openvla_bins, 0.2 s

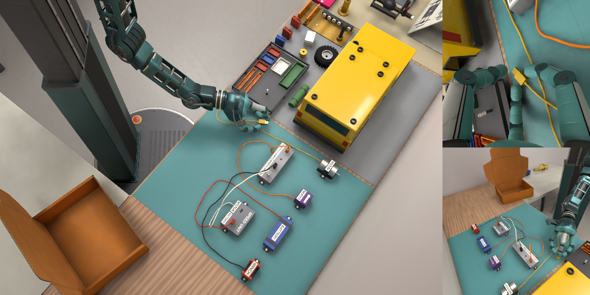R 131 -91 1378, 74 36 57, -66 21 72, 30, tips 0 -24 152, 20 11 152, -20 12 152. Base. Camera 2056, 0 -39 -92

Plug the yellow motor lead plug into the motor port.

128 128 128 128 128 128 52 128 128 128 128 128 128 128 128 128 128 128 128
